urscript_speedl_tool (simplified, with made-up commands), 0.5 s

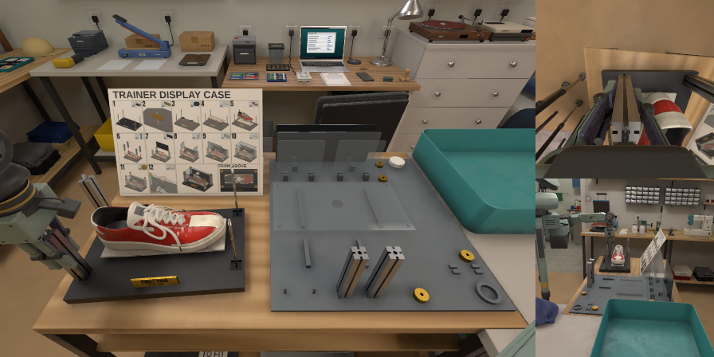R -391 430 270, -1 100 1, -7 -1 100, 24. Base. Head -29 41. Camera 536, 0 66 75, 100 0 0

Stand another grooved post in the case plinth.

speedl(in_tool([0.000, 0.001, -0.023, 0.00, 0.00, 0.00]), a=5)
rq_move(183)
set_base([0.000, 0.000, 0.000])
set_head([0.00, 0.00])
